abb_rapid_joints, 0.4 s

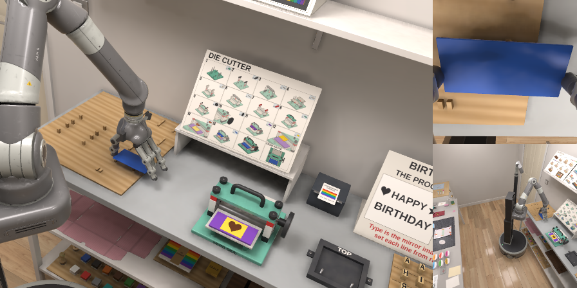R joints -72 35 -49 128 35 42 34, 421 196 56, 1 -1 -100, 57 -82 2, 134, tips 0 -81 177, 30 109 169, 0 76 179, -30 108 169. Torso joints 794. Camera 45 -854 1011, 45 66 -60, 88 -46 15
MoveAbsJ [-72.3,35.0,-49.2,128.5,34.9,41.7,33.7], vmax, fine, tool0;
g_MoveTo 134.0;
Set_thumb [0.0,-81.4,176.6];
Set_index [30.3,109.4,169.0];
Set_middle [0.0,75.9,179.0];
Set_ring [-30.3,108.0,169.1];
Set_torso [794.2];

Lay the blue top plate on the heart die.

MoveAbsJ [-65.2,29.0,-55.0,132.0,28.3,42.9,24.9], vmax, fine, tool0;
g_MoveTo 119.4;
Set_thumb [0.0,-66.4,179.6];
Set_index [30.3,99.9,173.7];
Set_middle [0.0,51.2,181.3];
Set_ring [-30.3,96.7,176.0];
